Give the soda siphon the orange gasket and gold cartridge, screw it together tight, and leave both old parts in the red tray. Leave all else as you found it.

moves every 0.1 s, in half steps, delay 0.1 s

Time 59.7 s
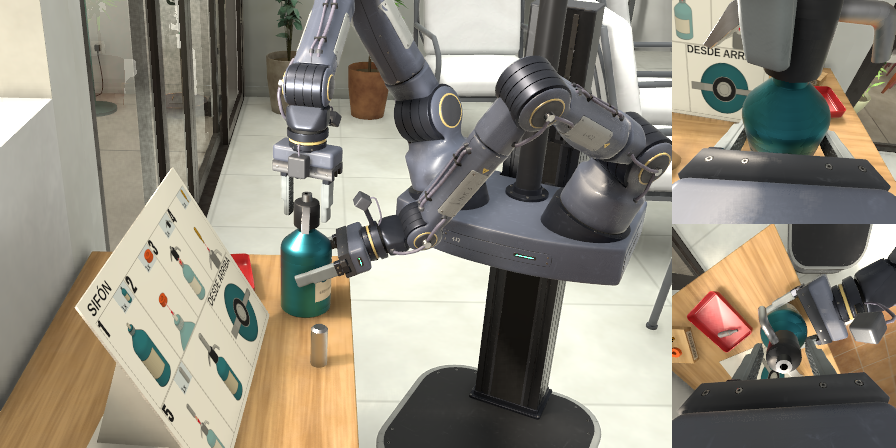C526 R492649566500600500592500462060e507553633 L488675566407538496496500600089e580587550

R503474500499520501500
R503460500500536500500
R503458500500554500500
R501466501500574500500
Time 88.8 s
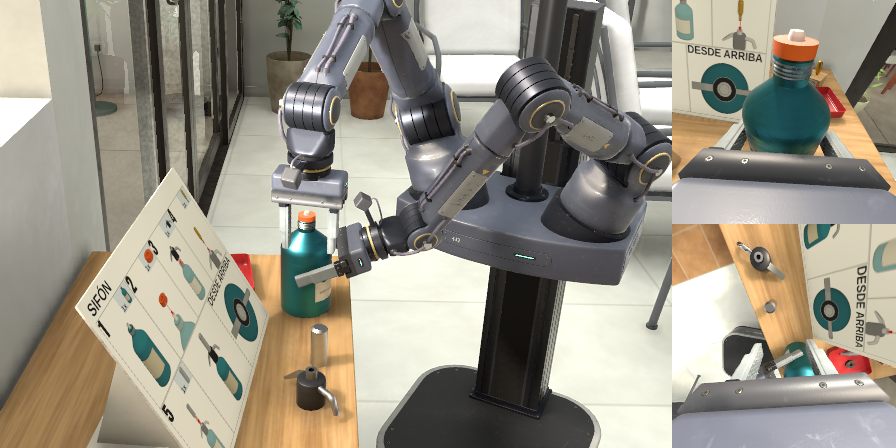C526 R495651526500600501400500506062e517565593 L488675566407537496496500600089e580587550

R509568391497430500500
R509578396497434500500
R510584411499442501500
R508582433499454501500
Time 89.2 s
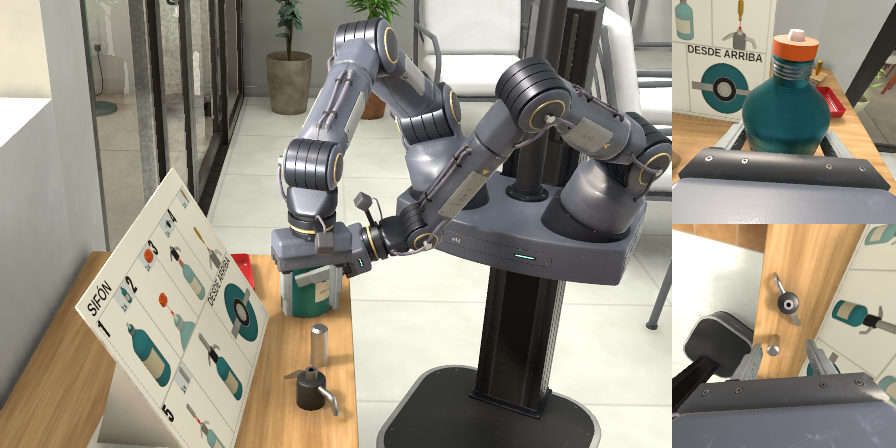C526 R496666504501600501410501457062e516588574 L488675566407537496496500600089e580587550

R503568459499468501500
R501548482499480501500
R501526493
R501508499497498500500
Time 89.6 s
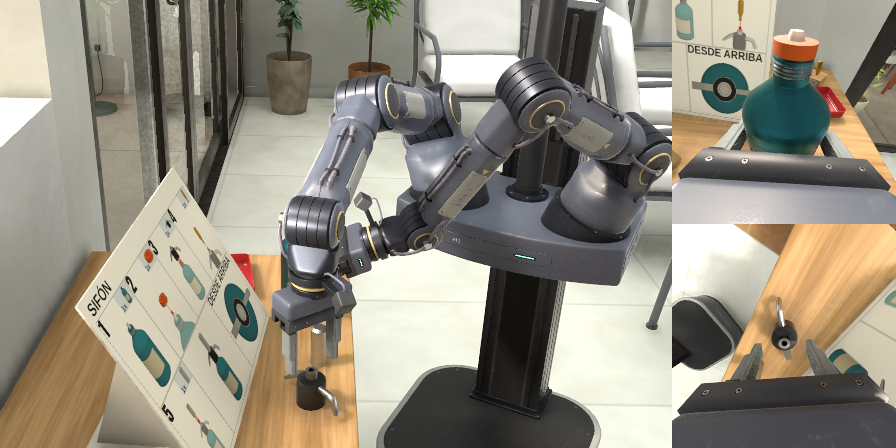C526 R497679496500600501420500439062e516600569 L488675566407537496496500600089e580587550

hold
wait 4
R500500503
hold
hold
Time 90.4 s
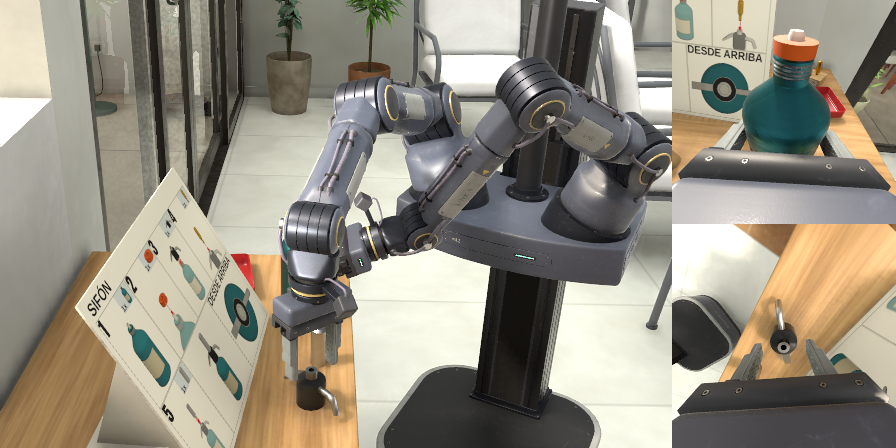C526 R497680496500600500420500439062e516600569 L488675566407537496496500600089e580587550

hold
R500510503
R502524504
R502540504
R501546501
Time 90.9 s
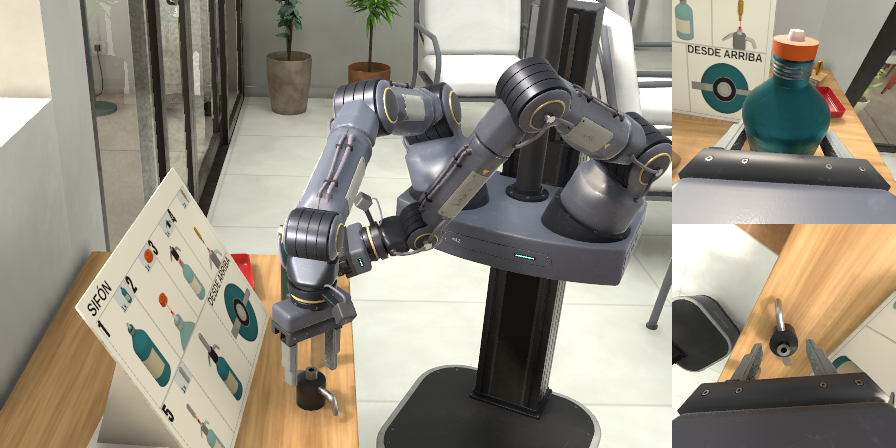C526 R497685496500600500421500439062e516602568 L488675566407537496496500600089e580587550

R501540501
R501526501
R501510501
hold
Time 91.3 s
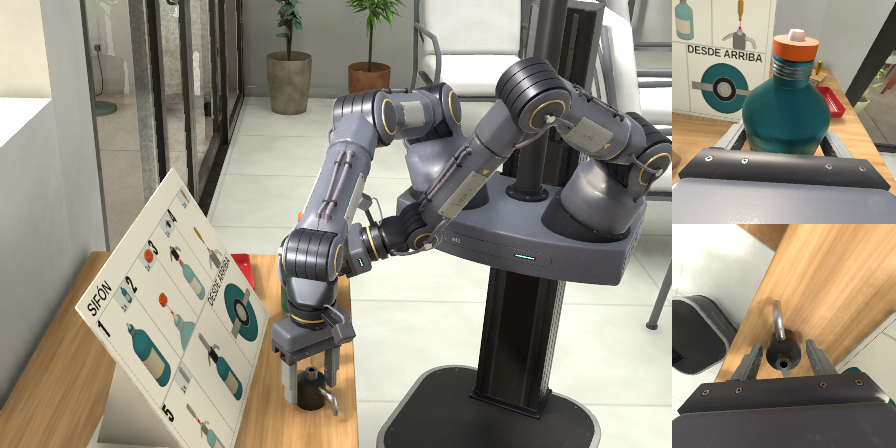C526 R497691496500600500420500439062e516605568 L488675566407537496496500600089e580587550

R501498501
hold
R501498501500500500472
hold
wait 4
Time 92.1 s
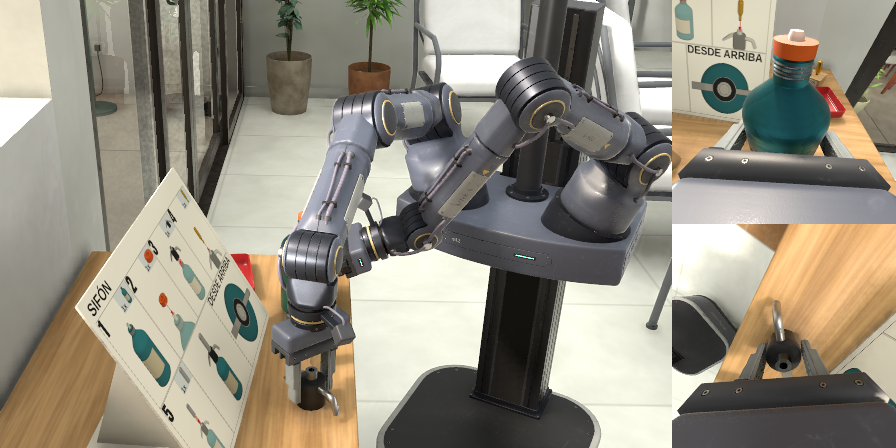C526 R497691496500600500420500439045e516606568 L488675566407537496496500600089e580587550

R501496501
R501484501
R502466504500496500500
R501442517500486500500
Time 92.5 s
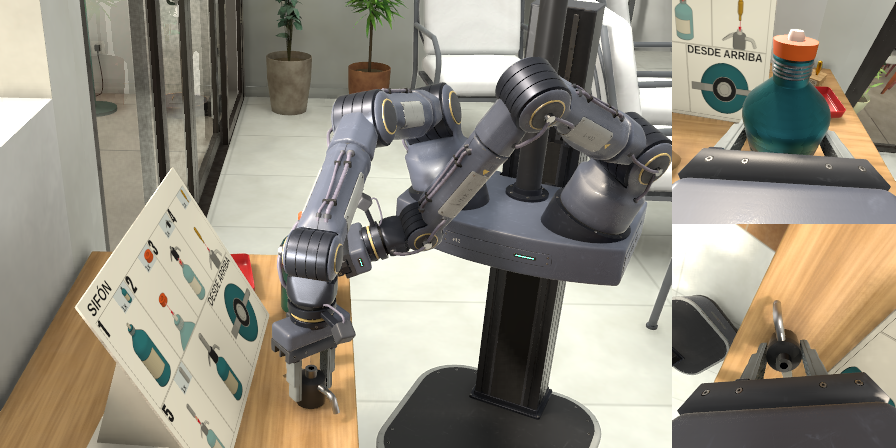C526 R497688496500600500421500439045e515603568 L488675566407537496496500600089e580587550

R498424534500472500500
R495412561500450500500
R493408584500432500500
R492406597500418500500
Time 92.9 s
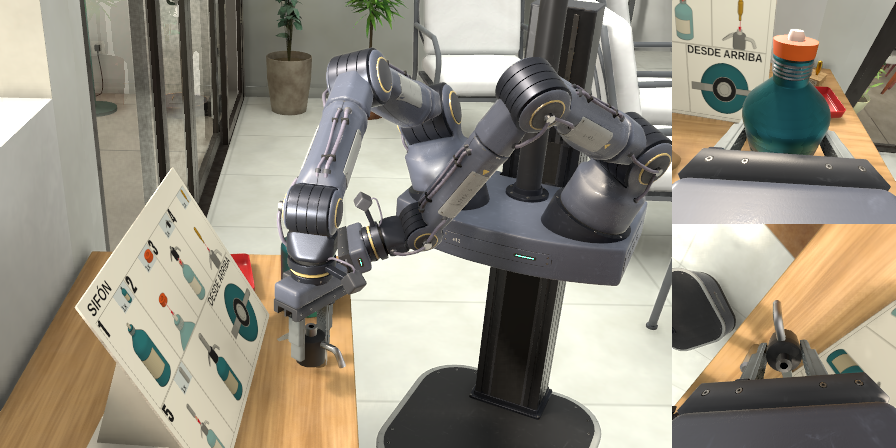C526 R496671508500600499446500416045e511583580 L488675566407537496496500600089e580587550

R494412601501410501500
R492414602501406501500
R492414605501402499500
R491418606501402499500
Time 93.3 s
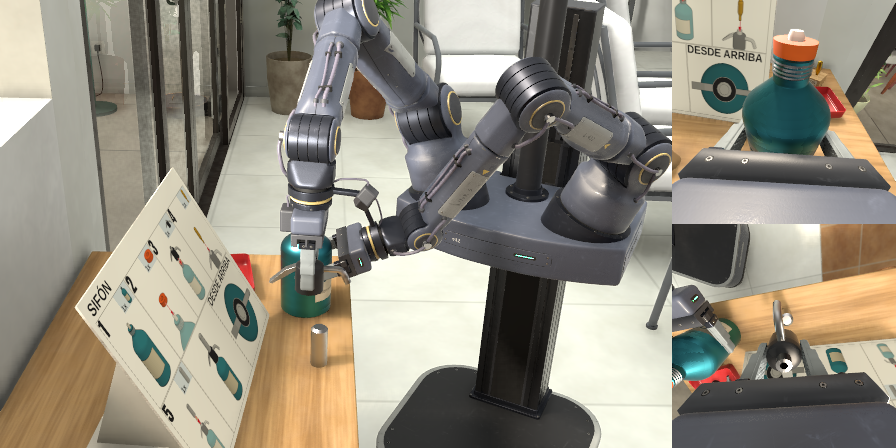C526 R494653529500600499510499401045e506565601 L488675566407537496496500600089e580587550

R491420609503400500500
R492424608501408501500
R492430608500418500500
R492442599501432499500
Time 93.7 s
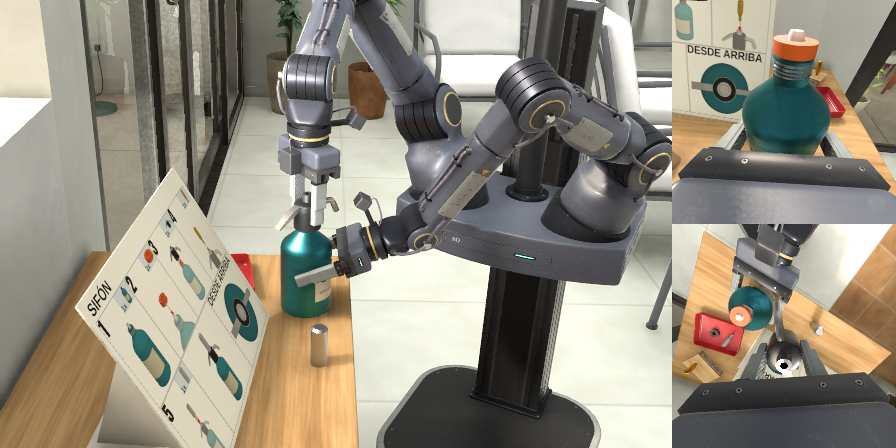C526 R492637552499600499571500429045e507554626 L488675566407537496496500600089e580587550

R495458585501450499500
R498480558501468499500
R498498534500482500500
R500504514501492501500
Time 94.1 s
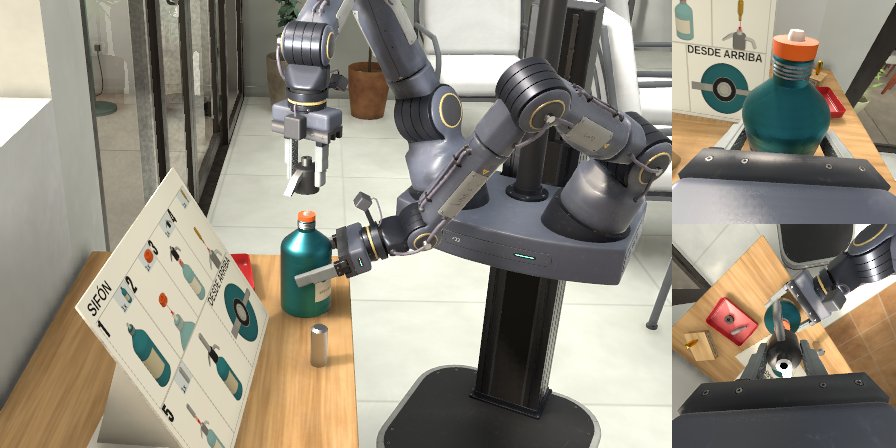C526 R491633565500600500587500451045e510550638 L488675566407537496496500600089e580587550

hold
hold
hold
R503514500
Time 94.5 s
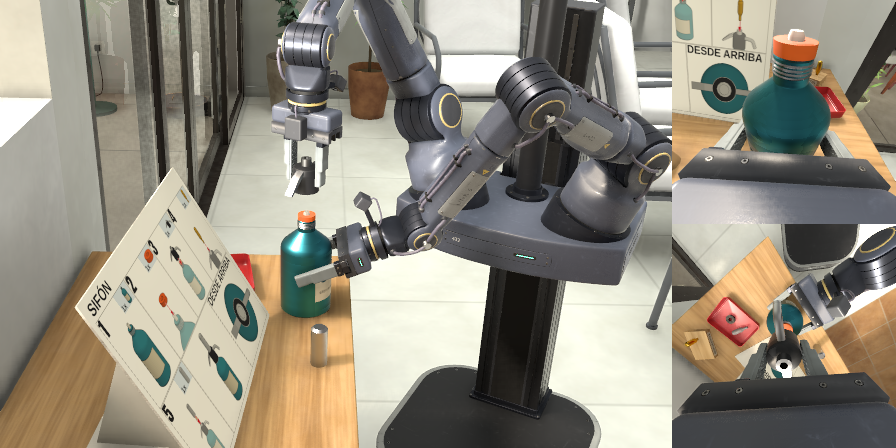C526 R491633566500600500588500452045e511550638 L488675566407537496496500600089e580587550

R503534500
R503544500
R503546500
R501542501
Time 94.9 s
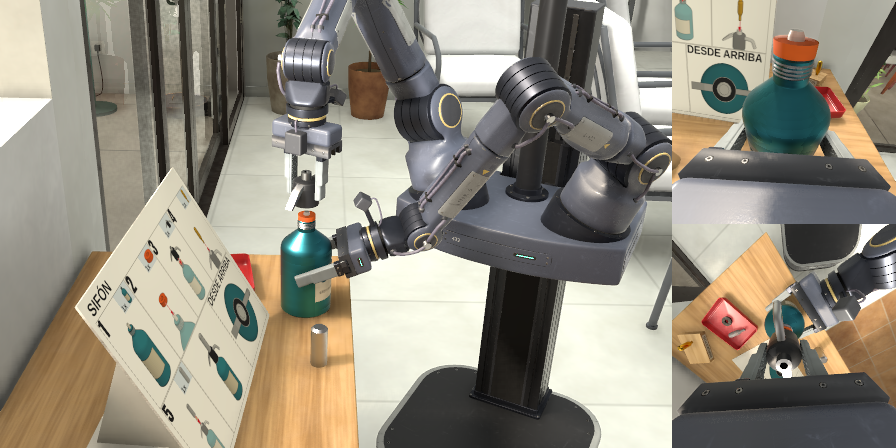C526 R491642565500600500587500452045e508552635 L488675566407537496496500600089e580587550

R501536501
R503526500
R504528501
R504530501500500500500
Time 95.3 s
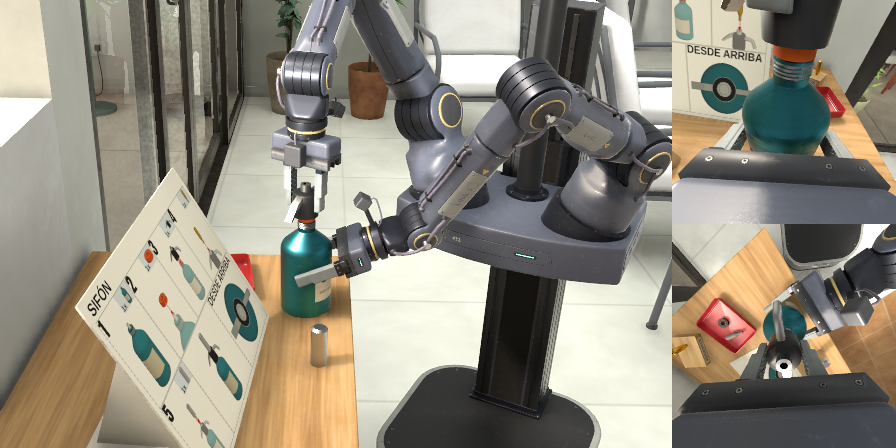C526 R491645565500600500587500452045e507552634 L488675566407537496496500600089e579587550

hold
hold
R500516503
R499504501
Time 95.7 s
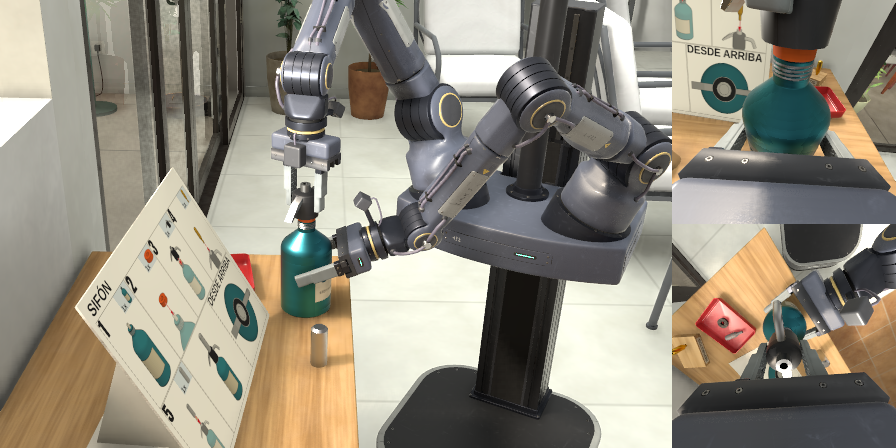C526 R491645565501600500588499452045e507553634 L488675566407537496496500600089e580587550

R499500499
R501500496
R504500496
R507500496
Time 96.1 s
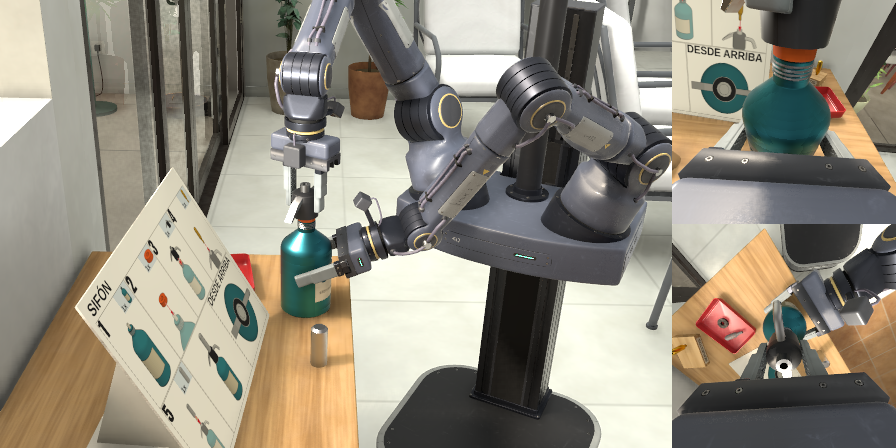C526 R491645565500600501588500452045e507553634 L488675566407537496496500600089e580587550

R508500500
R509500503
R509502505
R504500507
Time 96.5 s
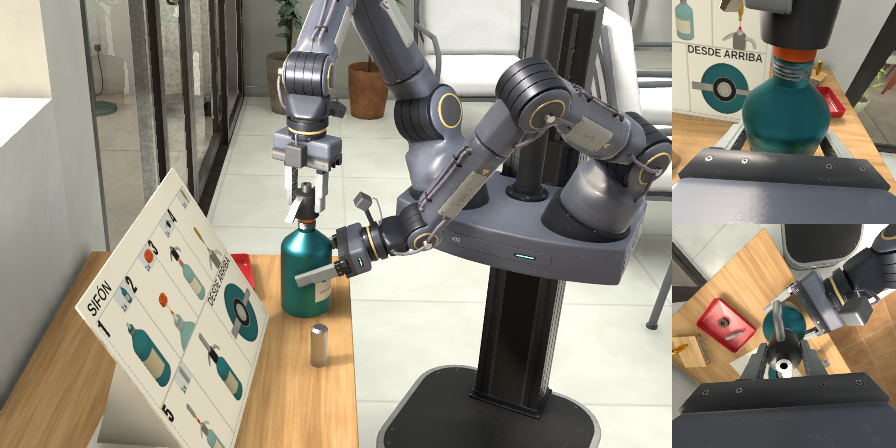C526 R492645565500600500587500452045e508552634 L488675566407537496496500600089e580587550

R497498506
R494496503
R496498499
R497498497
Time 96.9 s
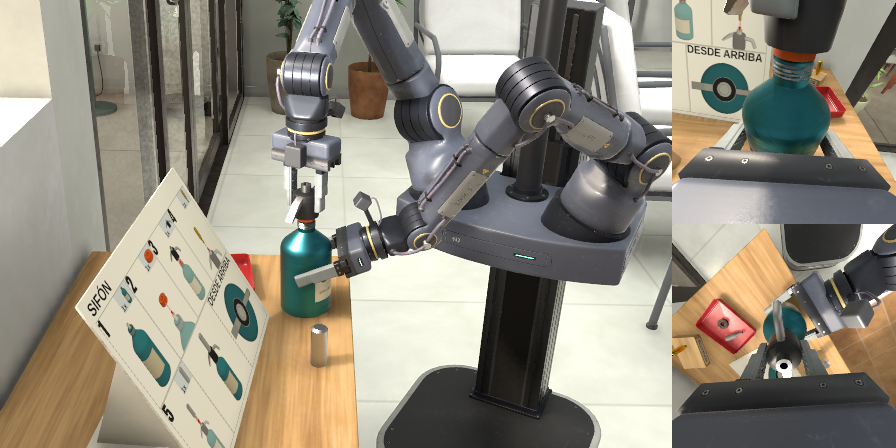C526 R491645566501600500588499452045e507552635 L488675566407537496496500600089e580587550

R500498497
R504498498
hold
hold
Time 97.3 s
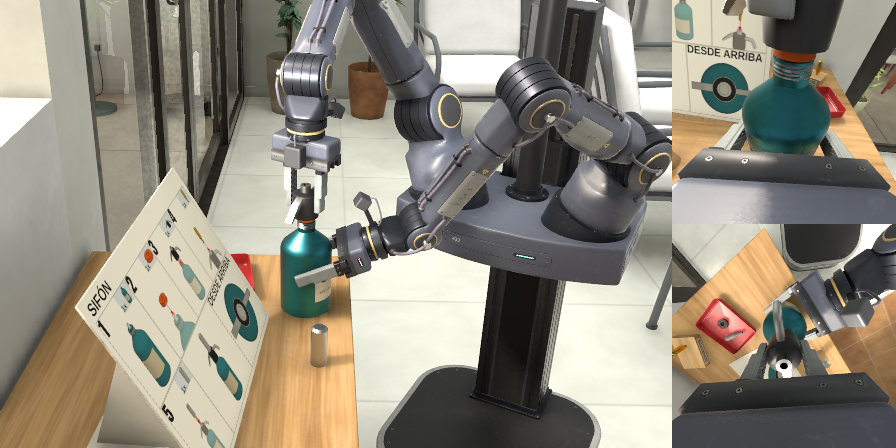C526 R491645565500600500587500451045e507552634 L488675566407537496496500600089e580587550

hold
R503504500
R503512500
R503516500
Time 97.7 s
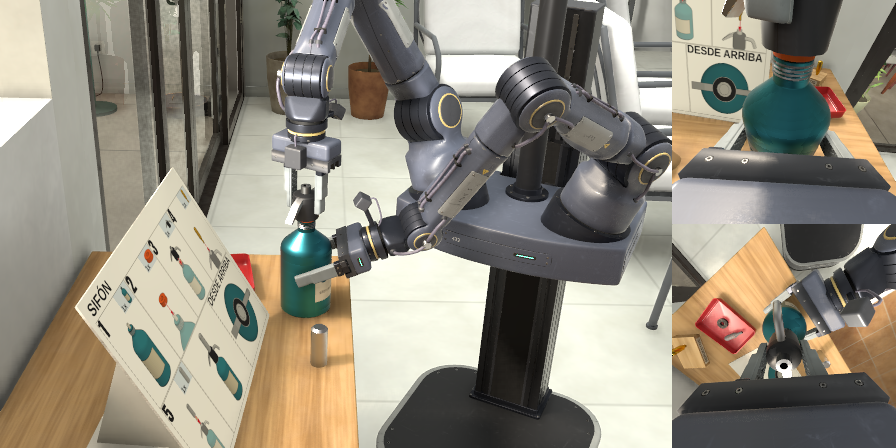C526 R491647565500600500587500452045e507553634 L488675566407537496496500600089e580587550

R501514501
R501508501
hold
hold
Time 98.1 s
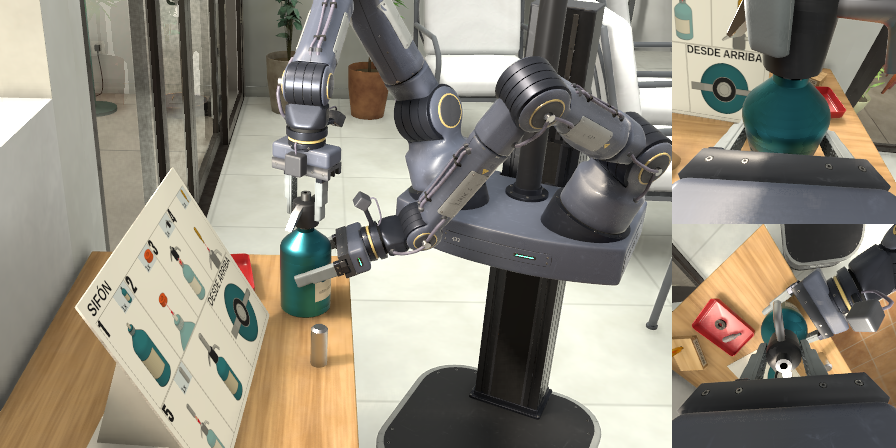C526 R491649565500600500588500452045e506553633 L488675566407537496496500600089e580587550

R503502500
R503504500500504500500
R501506501500528500500
R500506500500558500500
R500506500500586500500
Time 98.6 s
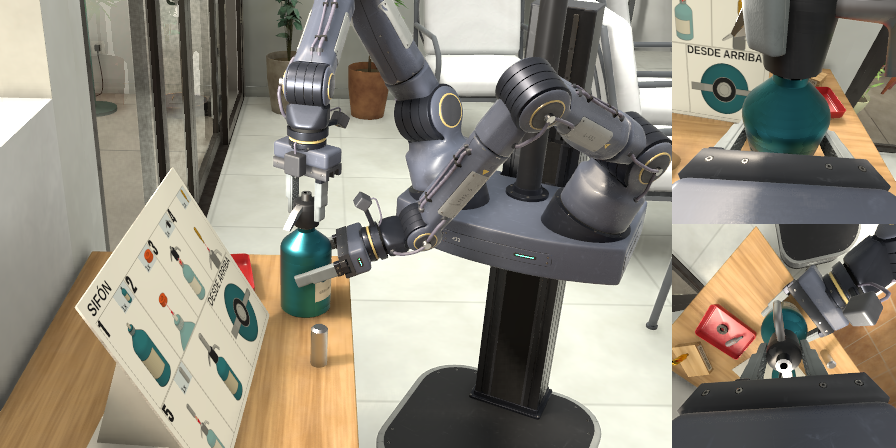C526 R492649566499600500576501435045e507553633 L488675566407537496496500600089e579587550

R500506500499604499500
R500506500499612499500
R501506499499612499500
R501506499499614499500
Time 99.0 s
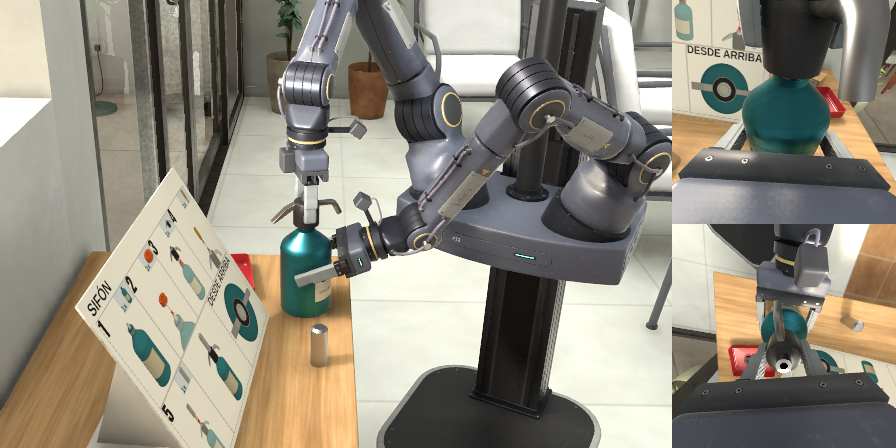C526 R492649566500600501509501400045e509552631 L488675566407537496496500600089e580587550

R501506499497614500500
R501506499497614500500
R501506499497614500500
R500506497497614500500
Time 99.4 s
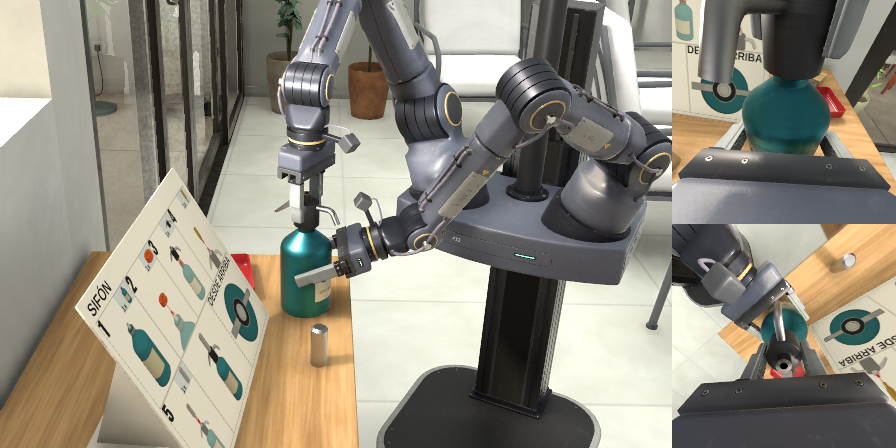C526 R492649566500600501432501426045e512551629 L488675566407537496496500600089e579587550

R500506497497614500500
R500506497499614501500
R500506497499614501500
R499506499499614501500
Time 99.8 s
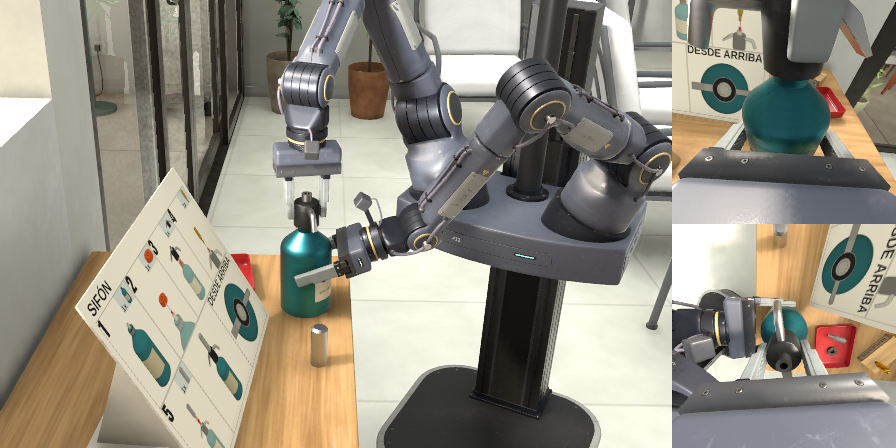C526 R492649566501600501400501500045e514550628 L488675566407537496496500600089e580587550

R499506499497614503500
R499506499499614504500
R499506499500614503500
R499506499500614503500
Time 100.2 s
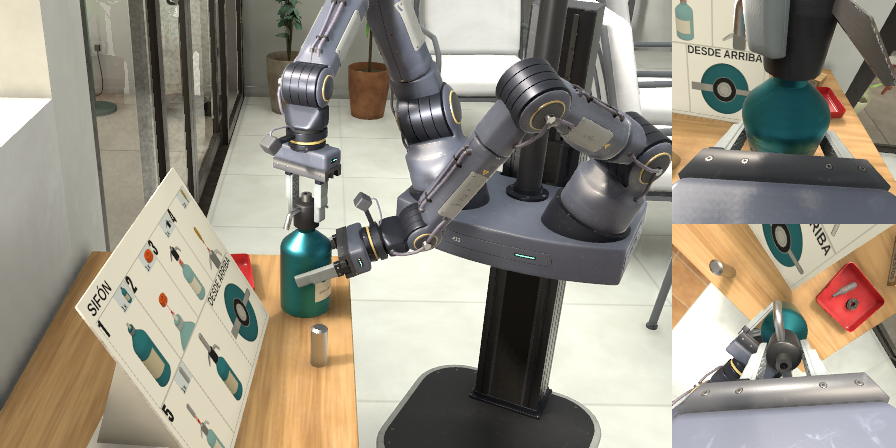C526 R492649566501600500432501573045e517549626 L488675566407537496496500600089e580587550

R500506500500614503500e522494482
R500506500500616503500
R500504500500616503500
R500504500501614501500
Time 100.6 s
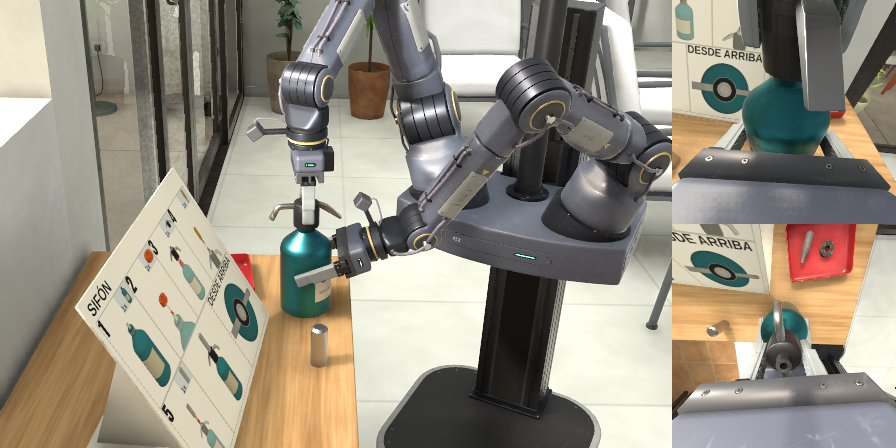C526 R492649565501600500508500600045e521547624 L488675566407537496496500600089e579587550

R500504500501612501500
R500504500501614501500
R499504501501614501500
R500504500501614501500
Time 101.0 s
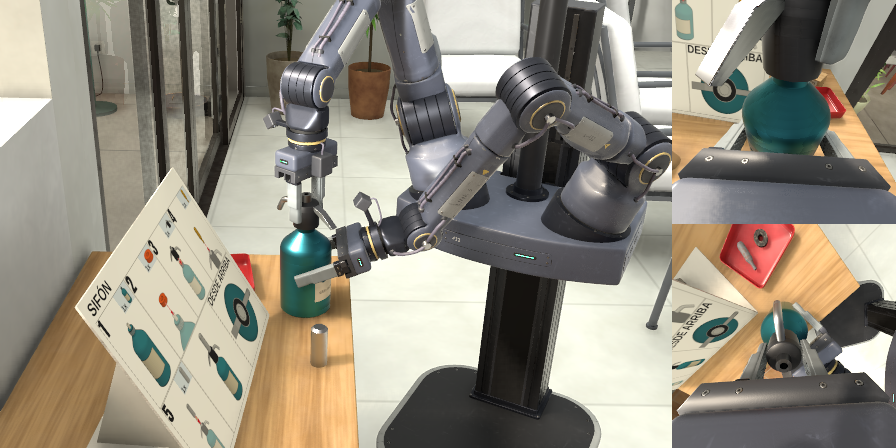C526 R492649565500600500578500563045e525547621 L488675566407537496496500600089e579587550

R500502500501614501500
R501502501500614500500
R501502501500612500500
R501502501500598500500
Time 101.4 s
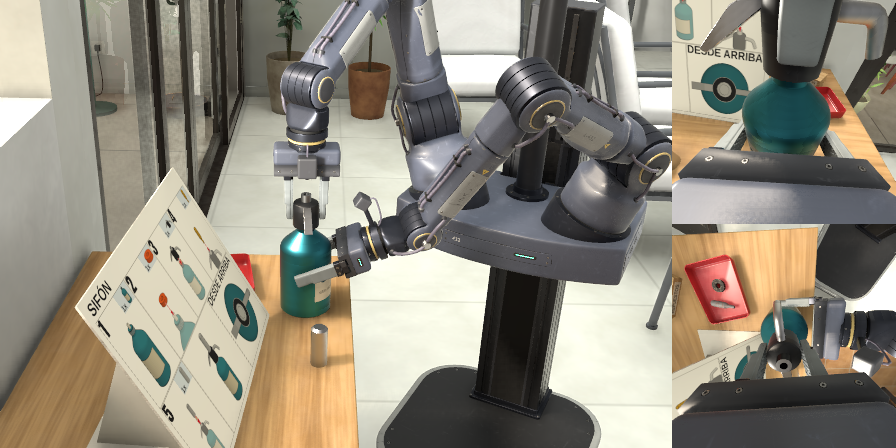C526 R492649565500600500599500487045e531546617 L488675566407537496496500600089e579587550

R501502501500578500500e536504465
R500500500500546500500
hold
hold
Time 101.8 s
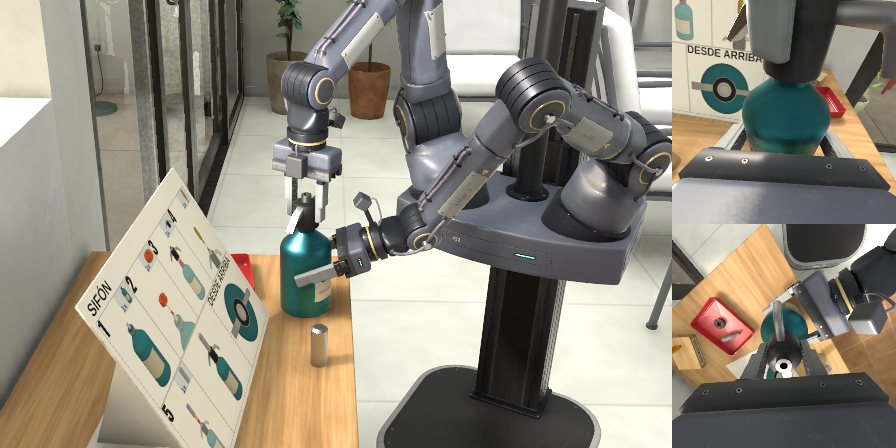C526 R491650565500600500588500452045e536546613 L488675566407537496496500600089e579587550

hold
R501498501
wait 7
R501498501500500500515
hold
hold
hold
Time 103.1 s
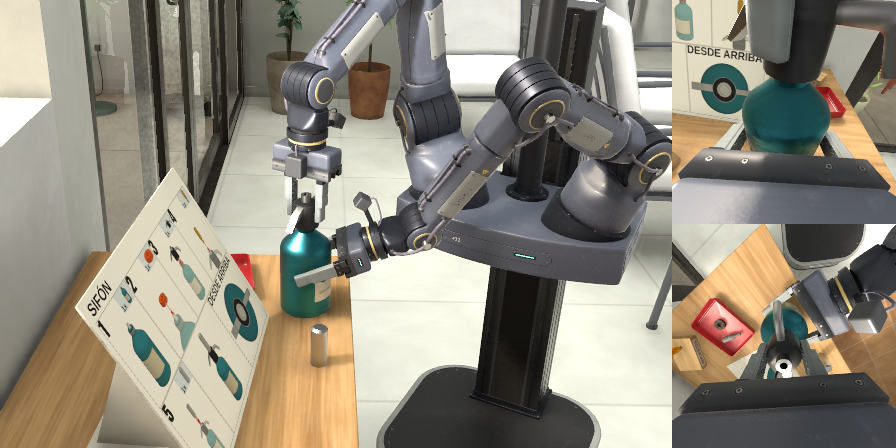C526 R491649565500600500588500452058e536546613 L488675566407537496496500600089e579587550

hold
hold
R503496500500496500500
R503482500500476500500e507498501
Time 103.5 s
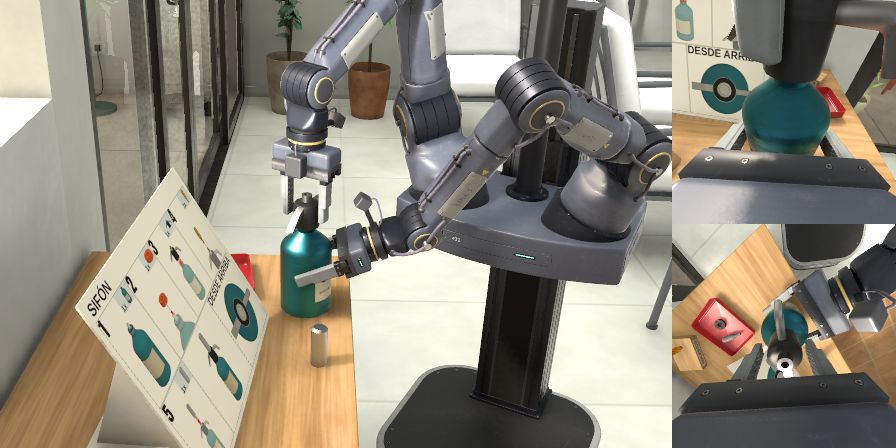C526 R491649565500600500588500453060e536546613 L488675566407537496496500600089e579587550

R503468500500452500500e505494513
R503460500500422500500
R501462501500402500500
R501474501500394500500
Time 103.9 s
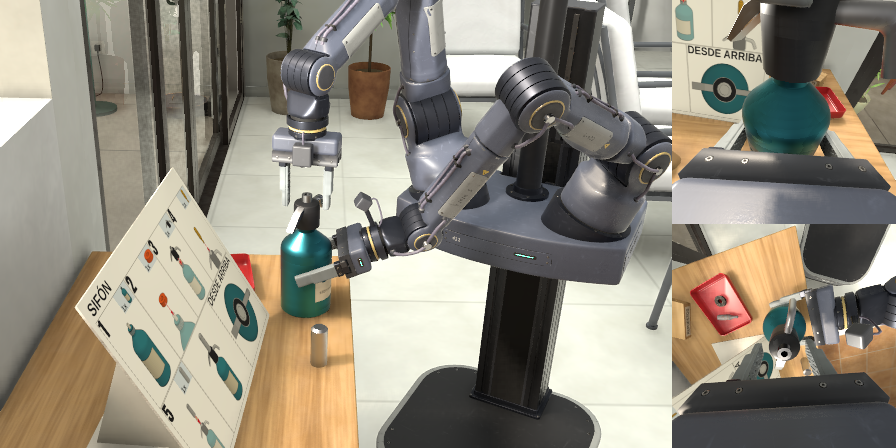C526 R492642565500600500600500502060e534545619 L488675566407537496496500600089e579587550

R501484501500390500500
R501494501500390500500
R501498501500392500500
R503498500500392500500
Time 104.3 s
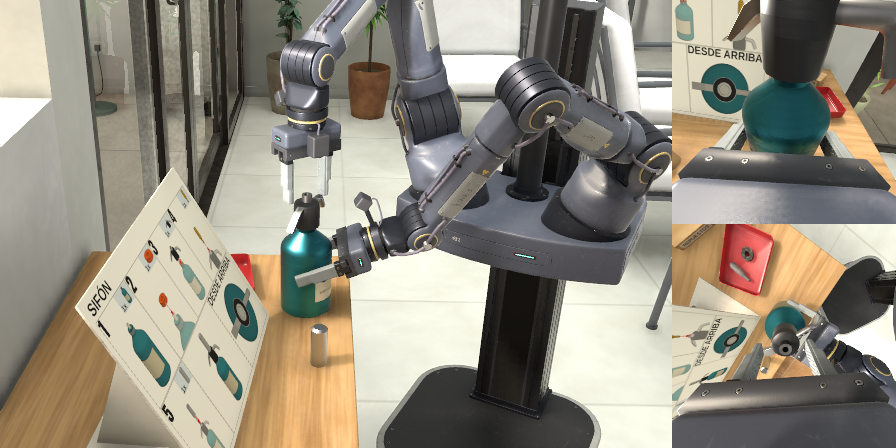C526 R491640565500600500567500574060e529545624 L488675566407537496496500600089e579587550

R503498500500392500500
R501498501500390500500
R501500501500390500500
R501498501500392500500
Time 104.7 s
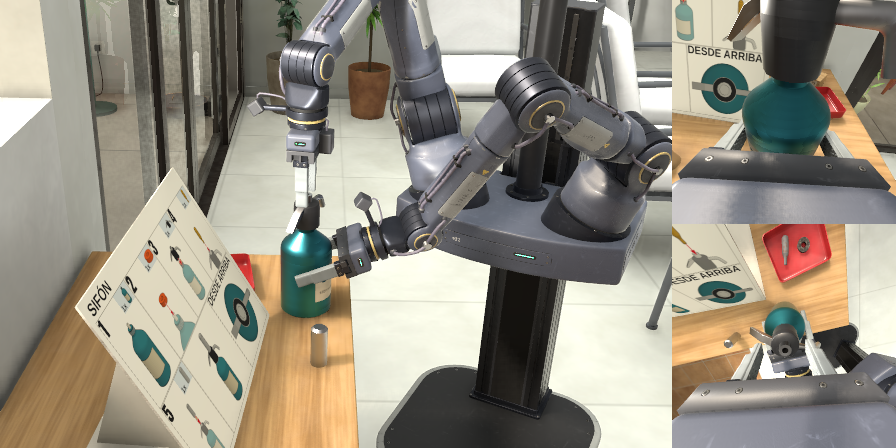C526 R491640565500600500495500600060e525545626 L488675566407537496496500600089e579587550

R503498500500392500500
R503498500500392500500
R501500501500390500500
R503500503500390500500
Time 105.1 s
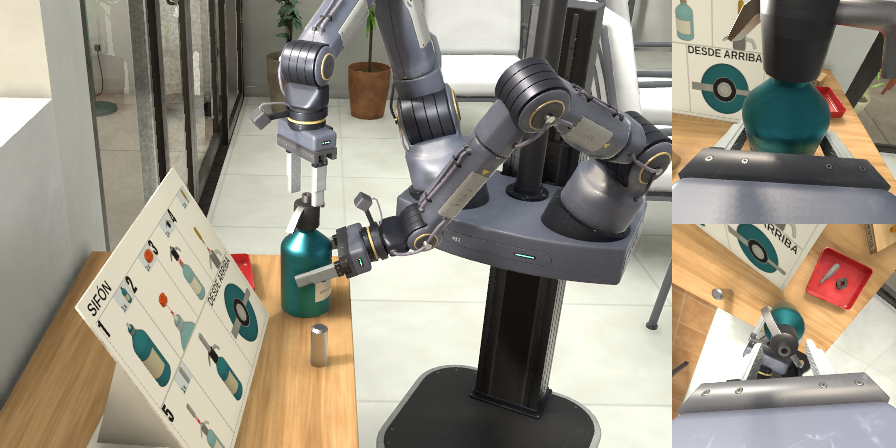C526 R491640565500600500425500566060e522546628 L488675566407537496496500600089e579587550

R503498503500392500500
R503498500500390500500
R501498499499390501500
R503498500499390501500
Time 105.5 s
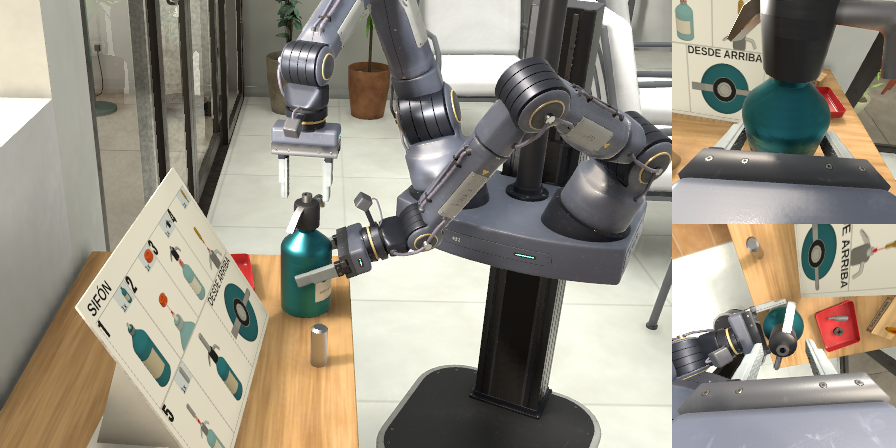C526 R491640565500600500400500492060e519547630 L488675566407537496496500600089e579587550

R503498503500392500500
R501498501500392500500
R501498501500392500500
R501498501500390500500
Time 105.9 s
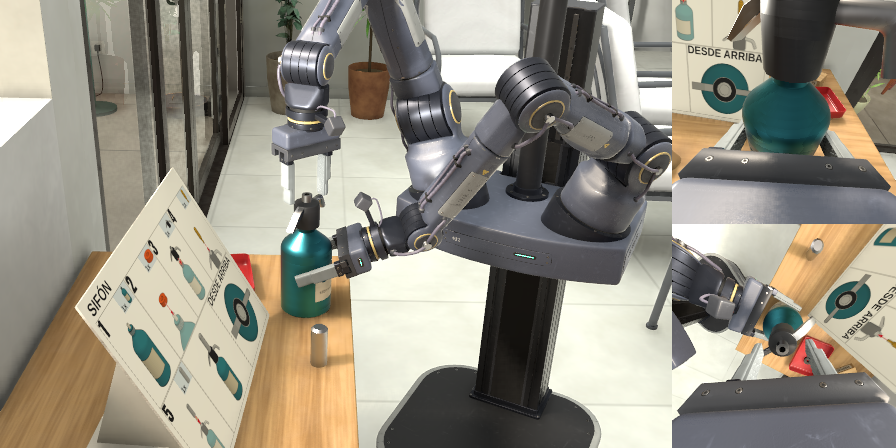C526 R491640565500600500437500423060e517548631 L488675566407537496496500600089e579587550

R503500500500392500500
R503500500500390500500
R501500501499390501500
R501502501499390501500
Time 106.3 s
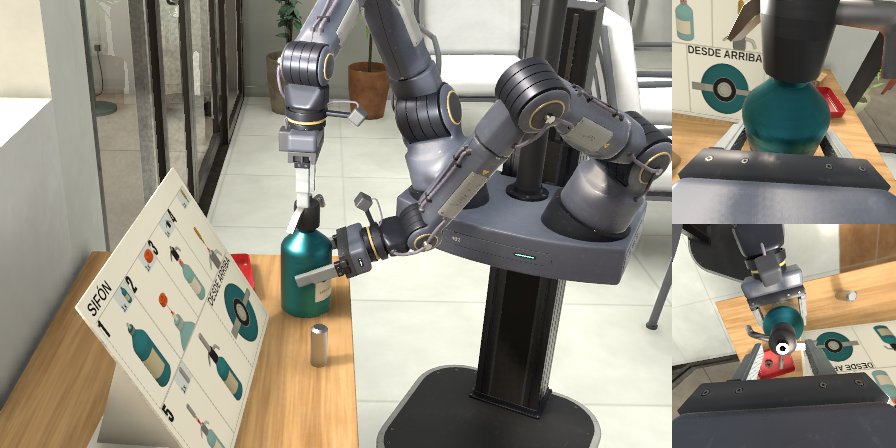C526 R491641565500600500511500401060e515548632 L488675566407537496496500600089e579587550

R503508500500392500500
R503522500500390500500
R501534501500396500500
R503538503500414500500
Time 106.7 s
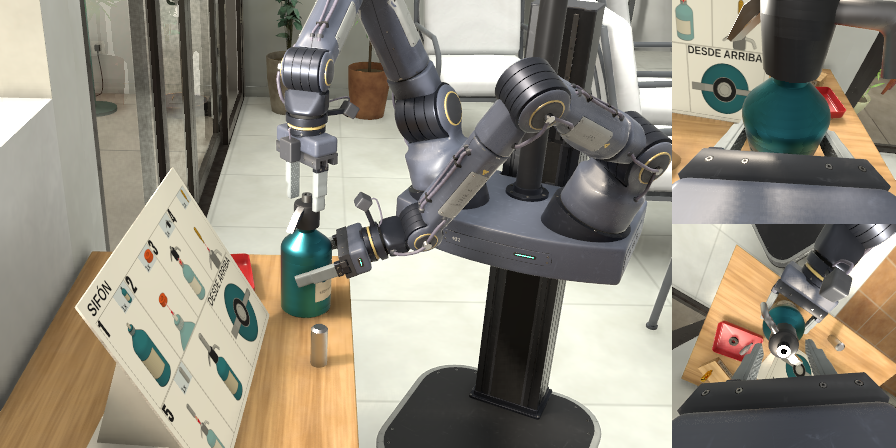C526 R491645565500600500578500437060e511550632 L488675566407537496496500600089e579587550

R503534500500438500500
R503520500500468500500
hold
hold
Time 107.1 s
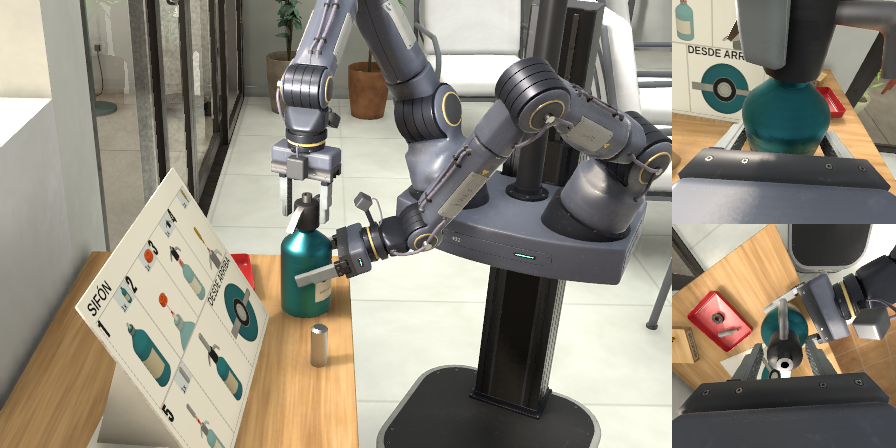C526 R491650565500600501592500462060e509552630 L488675566407537496496500600089e579587550

R503498500499500501474
hold
hold
hold
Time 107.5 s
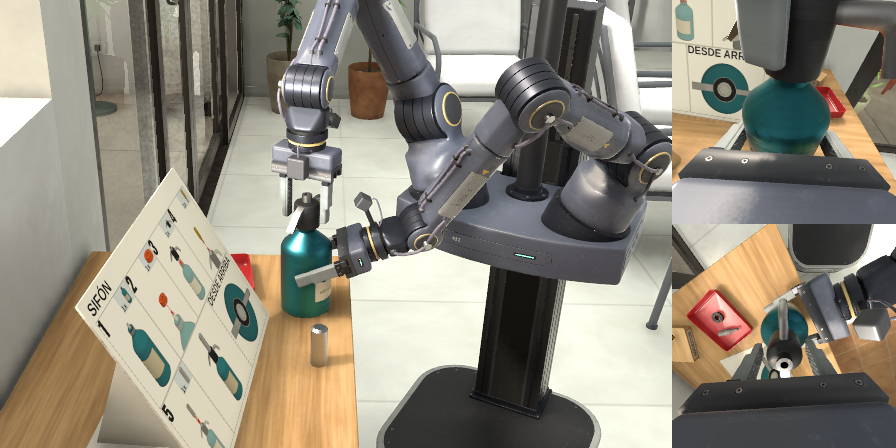C526 R491650565500600500592500462060e509551630 L488675566407537496496500600089e579587550

hold
hold
R500498503500502500500
R500498503500518500500
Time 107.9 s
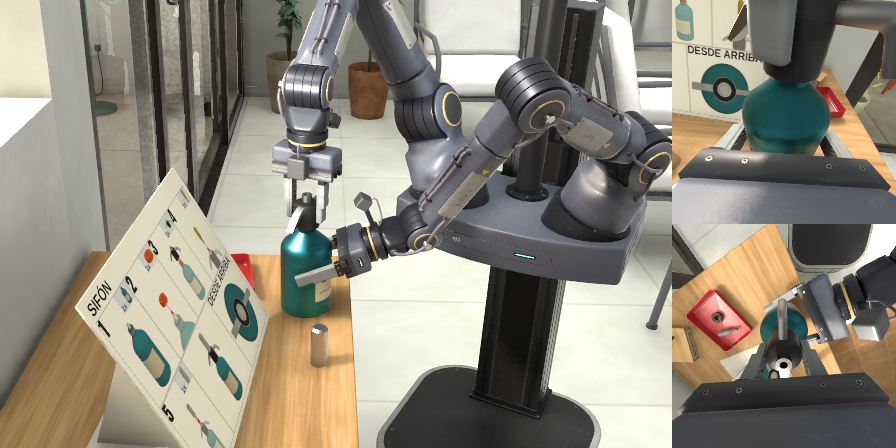C526 R492650565500600500592500461045e509551631 L488675566407537496496500600089e579587550

R500498503500546500500
R501498501500576500500
R501500501500598500500
R503500500500610500500
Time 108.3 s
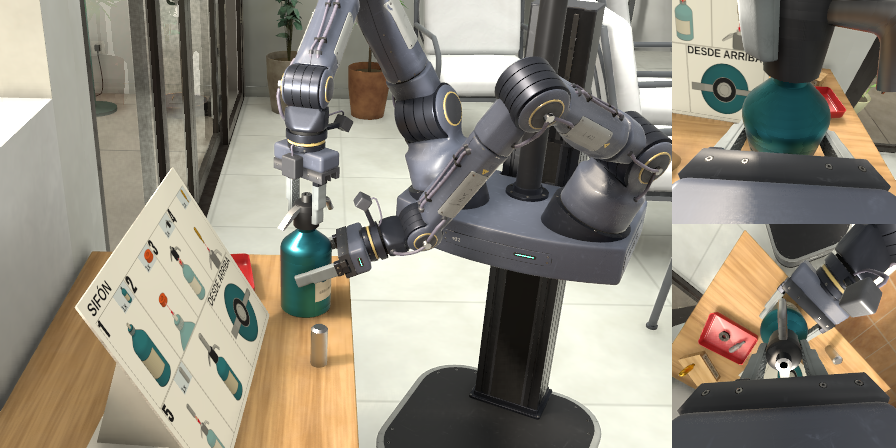C526 R491650565500600500563500422045e511551630 L488675566407537496496500600089e579587550

R503500500500612500500
R503498500500614500500
R503498500500612500500
R503498500500612500500
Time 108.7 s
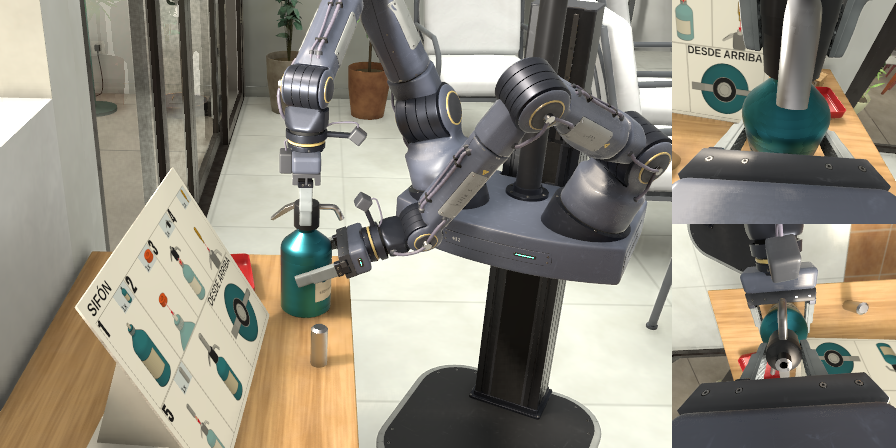C526 R491650566500600500486500401045e513550628 L488675566407537496496500600089e579587550

R504500498500614500500
R503500497499612501500
R503500497499614501500
R503500497499612501500
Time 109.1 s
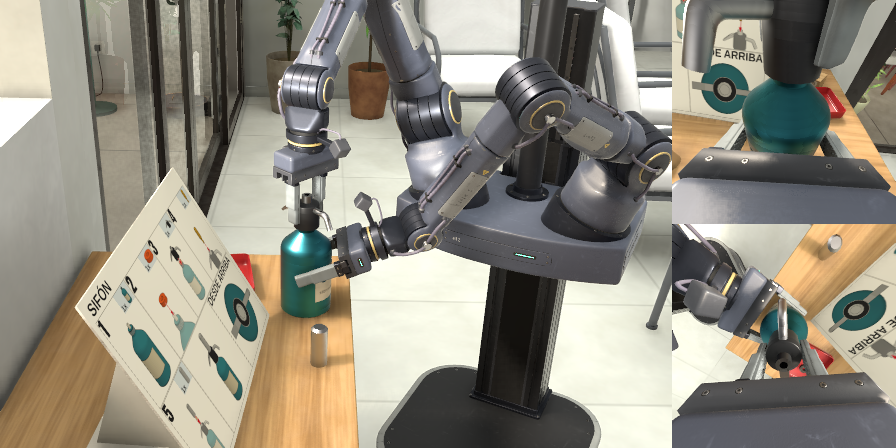C526 R491650566500600501417501444045e516549626 L488675566407537496496500600089e579587550

R501500496499612501500
R501500496499612501500e521496487
R500500497499612501500
R500500497499614501500
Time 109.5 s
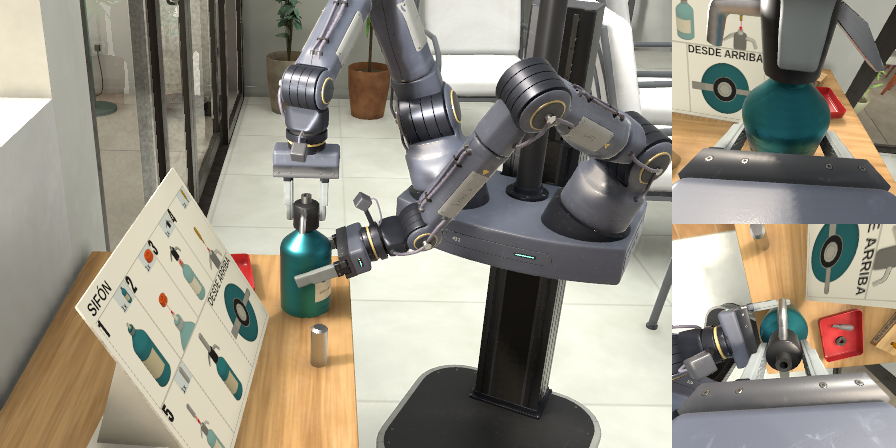C526 R492650566501600501402501522045e520548624 L488675566407537496495499600089e580587550

R500500497499614501500
R500500497499614501500
R499500499500612503500
R499500499500612503500
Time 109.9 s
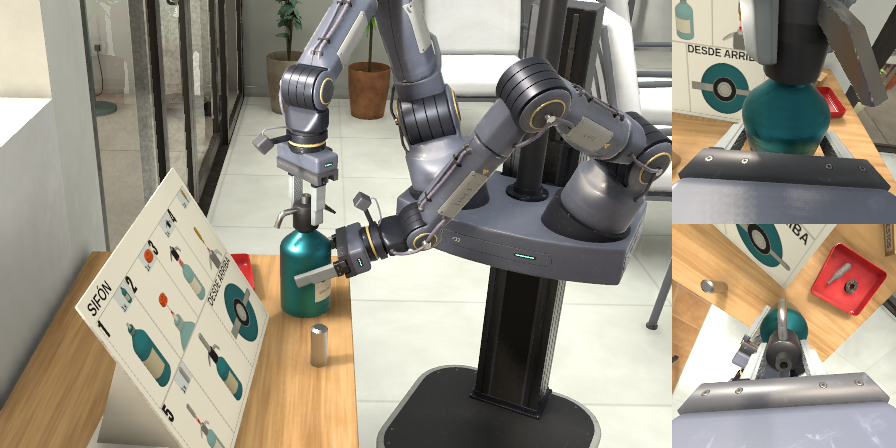C526 R492650566501600501451500587045e523547622 L488675566407537496496500600089e580587550

R499500499500612503500
R497500500500614503500
R497500500500612503500e529498475
R497500500500612503500
